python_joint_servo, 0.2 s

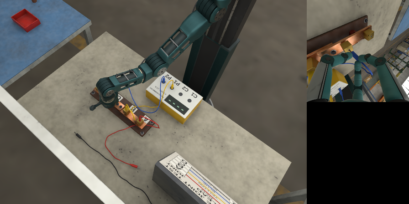R joints 13 47 60 -2 -105 119, 540 -197 133, -43 -50 -76, -53 -54 65, 14, tips 0 -25 152, 9 5 150, -9 5 150. Torso joints 735. Base. Camera 876 351 1228, -36 -28 -89, -67 74 4
arm.servo_j([0.227, 0.821, 1.040, -0.030, -1.839, 2.085])
arm.gripper.move(0.014)
arm.move_thumb(0.000, -0.025, 0.152)
arm.move_index(0.009, 0.005, 0.150)
arm.move_middle(-0.009, 0.005, 0.150)
torso.move(0.735)
base.move(0.000, 0.000, 0.000)

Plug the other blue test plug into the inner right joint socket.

arm.servo_j([0.219, 0.831, 1.014, -0.030, -1.824, 2.093])
arm.gripper.move(0.000)
arm.move_thumb(0.000, -0.025, 0.153)
arm.move_index(-0.001, 0.000, 0.144)
arm.move_middle(0.001, 0.000, 0.143)
